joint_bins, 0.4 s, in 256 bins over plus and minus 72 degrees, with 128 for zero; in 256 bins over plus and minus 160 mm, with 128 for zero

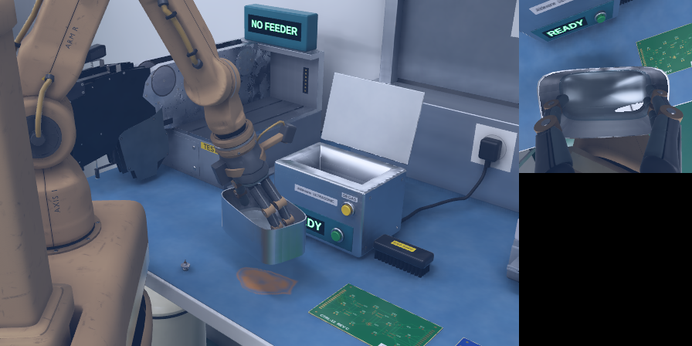R joints 75 17 136 32 10 40, 155 -278 998, 17 -30 -94, -87 -49 0, 101, tips 0 -57 122, 10 58 123, -10 58 123. Torso joints 535. Camera -677 -239 1436, 91 -4 -41, -4 -100 0

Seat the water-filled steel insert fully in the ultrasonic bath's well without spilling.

120 125 97 83 166 154 255 128 128 128 128 128 128 128 128 128 128
